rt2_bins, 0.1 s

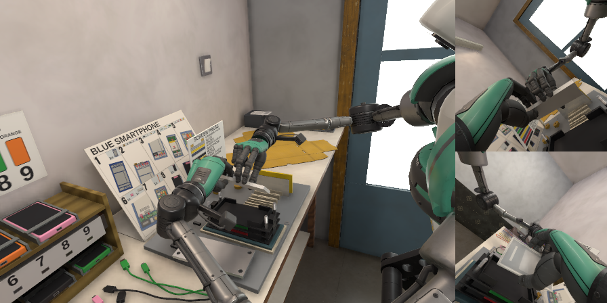R 477 14 153, 6 67 -74, -5 74 67, 59, tips 15 8 125, 24 82 125, 7 83 125, -10 40 57, -21 40 52. L 520 43 169, 14 -79 -60, 3 61 -79, 3, tips 15 -37 124, 24 -55 125, 6 -56 125, -10 -43 56, -22 -42 50. Base. Camera 198 558 494, 47 -79 -38, -87 -48 -9

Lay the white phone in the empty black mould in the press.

0 128 128 128 128 128 128 136 128 128 128 128 128 128 128 128 128 128 128 128 128 128 128 128 128 128 128 128 128 235 128 128 128 128 127 128 128 127 128 128 128 128 128 128 128 128 128 128
